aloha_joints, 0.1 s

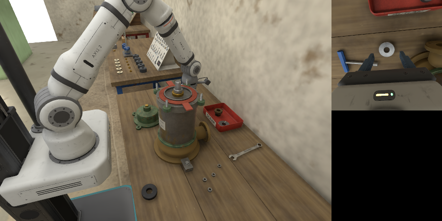R joints -19 40 105 0 35 17, 558 174 63, 0 0 -100, 3 -100 0, 74. Torso joints 434. Base. Camera 260 -515 582, 21 79 -58, 96 -26 -2
[-0.336, 0.695, 1.837, 0.001, 0.611, 0.300, 0.67, 0.434, 0.000, 0.000, 0.000]

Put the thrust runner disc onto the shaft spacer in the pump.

[-0.334, 0.743, 1.835, 0.001, 0.566, 0.298, 0.67, 0.434, 0.000, 0.000, 0.000]
